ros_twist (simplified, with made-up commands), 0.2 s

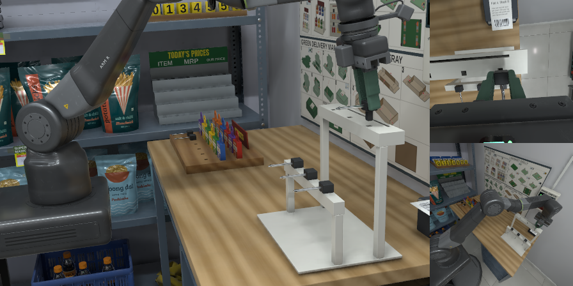R 668 -368 303, 18 0 -98, 0 -100 0, 23. Base. Camera 200 -1248 504, 19 95 -27, 98 -21 -6

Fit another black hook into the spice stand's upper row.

twist: {linear: {x: 0.001, y: 0.006, z: -0.002}, angular: {x: 0.00, y: 0.00, z: 0.00}}
gripper: {position: 0.000}
cmd_vel: {linear: {x: 0.000, y: 0.000}, angular: {z: 0.00}}
